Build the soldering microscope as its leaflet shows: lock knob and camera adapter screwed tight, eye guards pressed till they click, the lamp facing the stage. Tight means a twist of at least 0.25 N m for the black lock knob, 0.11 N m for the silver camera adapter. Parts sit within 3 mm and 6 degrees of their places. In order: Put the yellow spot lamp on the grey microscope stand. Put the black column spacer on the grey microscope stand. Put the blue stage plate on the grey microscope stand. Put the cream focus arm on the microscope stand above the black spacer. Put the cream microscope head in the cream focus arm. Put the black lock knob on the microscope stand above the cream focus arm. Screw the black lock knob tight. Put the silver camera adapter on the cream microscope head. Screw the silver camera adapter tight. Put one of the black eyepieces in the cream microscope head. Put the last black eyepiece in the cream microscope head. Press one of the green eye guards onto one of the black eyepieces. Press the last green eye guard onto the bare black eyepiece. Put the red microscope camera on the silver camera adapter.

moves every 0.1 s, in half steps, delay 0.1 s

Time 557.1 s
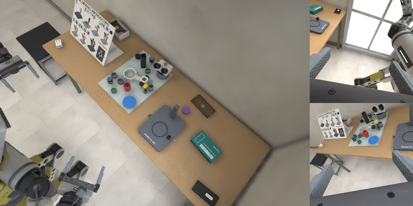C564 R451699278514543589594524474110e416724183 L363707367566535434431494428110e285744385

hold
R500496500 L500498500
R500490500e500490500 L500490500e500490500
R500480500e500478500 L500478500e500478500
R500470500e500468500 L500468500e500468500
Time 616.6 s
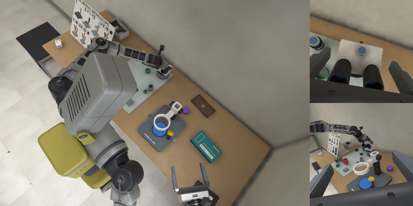C564 R549704278487507599599500513110e491712196 L534761446538579549579501438110e446694416

L503550506
L503542504
L503530504
L502516502
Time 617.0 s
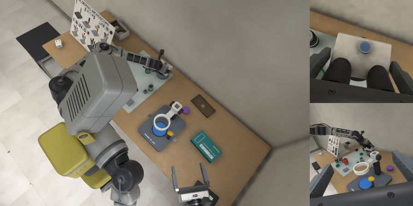C564 R549704278487507599599500513110e491711196 L535770447538579549579500438110e448699414

hold
hold
L498500500500500500460
L498500500498500500460
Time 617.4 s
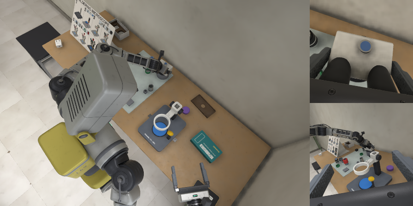C564 R549704278487507599599500513110e491711196 L535771447538579549579500438105e448700414

L500500500500500500460
L502500500500500500490
L502496500500500500490
L500480500500500500490
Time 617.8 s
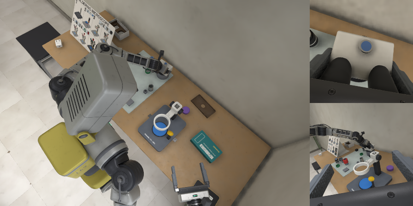C564 R549704278487507599599500513110e491712196 L535771447538579548579500438100e448700414

L500458500e498472510
L502428502
L502410498
L500422498
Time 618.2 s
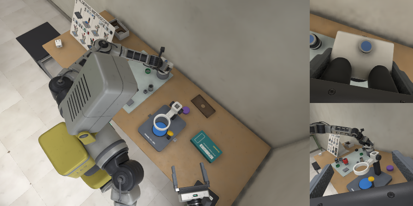C564 R549704278487507599599500513110e491712196 L535759447537580548579501438100e446693416

L502442500
L500468502
hold
L500494498
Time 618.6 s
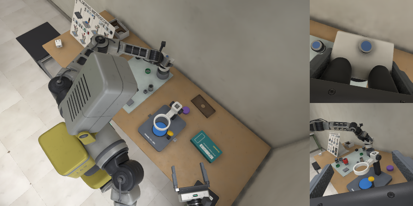C564 R549704278487507599599500513110e491712196 L535753447537579548579500438100e445690417

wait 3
L500492498
hold
L500492498
hold
hold
L499484480
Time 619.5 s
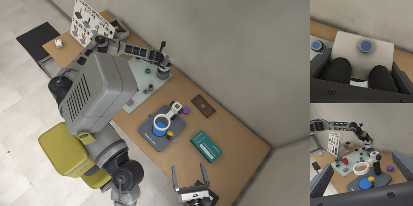C564 R549704278487507599599500513110e491712196 L535752447537579548579500438100e445690417

L498474458
L496462432502502498500
L493456414502504500500
L494454404e506476499
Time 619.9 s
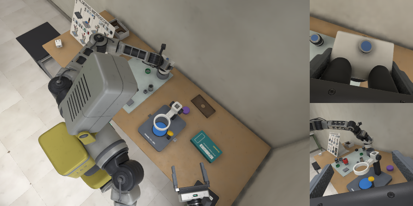C564 R549704278487507599599500513110e491712196 L534746434538579548578501437100e444686418

L495452400500502498500e514476496
L495450398500504498500e518472495
L495450398
L495450398
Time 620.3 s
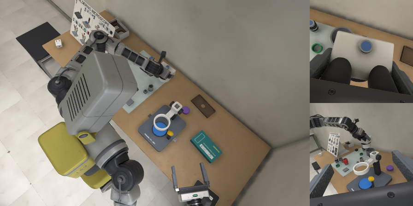C564 R549704278487507599599500513110e491712196 L533736412539579547576501436100e447681416

L495452398500504498500
L493452400
L493452398502502500500
L495452396502502500500
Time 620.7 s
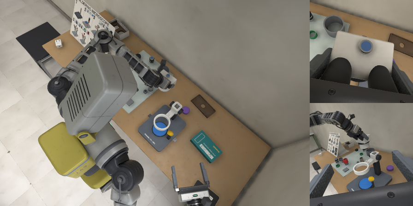C564 R549704278487507599599500513110e491712196 L532726390540579547575501434100e456677412

L494458394500504500500e553474462
L494466394e556478455
L492478392500504498500e559484447
L494496392e560492441
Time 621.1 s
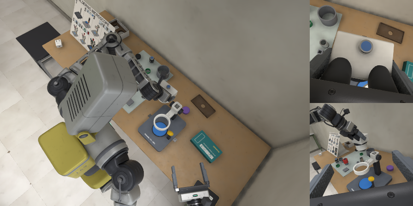C564 R549704278487507599599500513110e491712196 L531720367541579545573500432100e468672402

L494512394502504500500e560482430
L493526400e556492429
L493534412500502500500e545508439
L495538442e530516457
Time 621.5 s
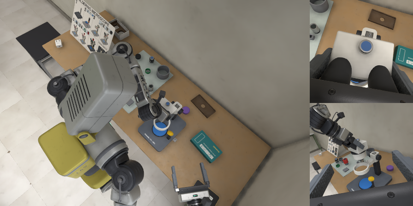C564 R549704278487507599599500513110e491711196 L530725347542579545572501431100e478671390

L498532472
L499516490
hold
hold
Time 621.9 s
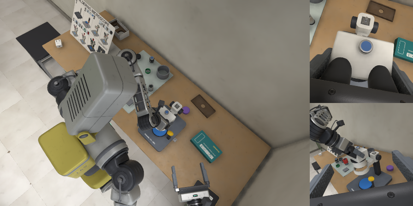C564 R549704278487507599599500513110e491712196 L529731341542579545572501431100e483674384

hold
hold
L498496498
hold
L498496500
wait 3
L498502498502502498500
L496510501
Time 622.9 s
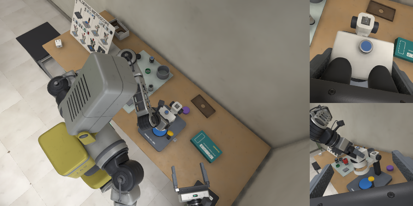C564 R549704278487507599599500513110e491712196 L529732341543579544572501430100e483675384

L496514501
L498514500
L498514498
L498520498
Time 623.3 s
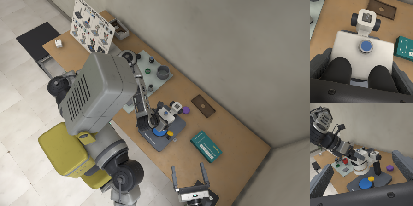C564 R549704278487507599599500513110e491712196 L529736342543579545571501430100e483677384

L498532498
L500538498
L500530498
L498520498
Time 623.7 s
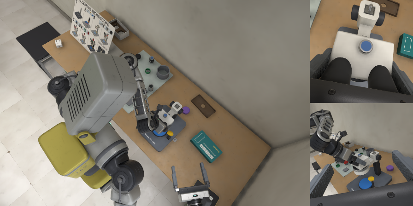C564 R549704278487507599599500513110e491712196 L529744342543579545571501430100e484681383

hold
L498498498
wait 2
L500502500500500500514
hold
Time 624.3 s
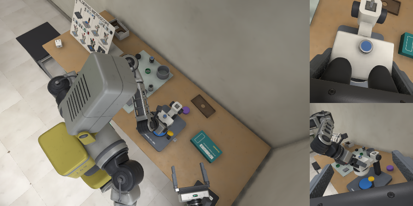C564 R549704278487507599599500513110e491711196 L529746342543578545572501430100e484682383

hold
hold
hold
hold
L495482497
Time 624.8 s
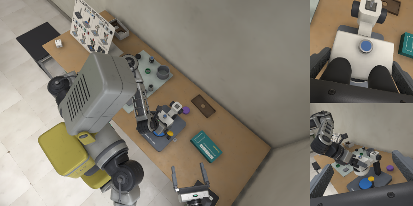C564 R549704278487507599599500513110e491712196 L529746342543578545571501430110e484682383

L493460493
L491444491
L488438498
L482446529e480462529
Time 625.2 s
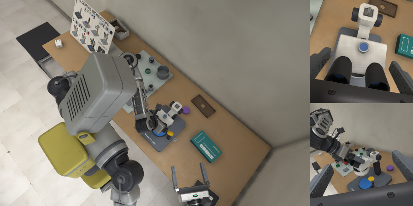C564 R549704278487507599599500513110e491712196 L527735340543578545571501430110e483677384

L475458562502500498500e461440550
L471478589e443448567
L473496601502498500500
L473510605502498500500
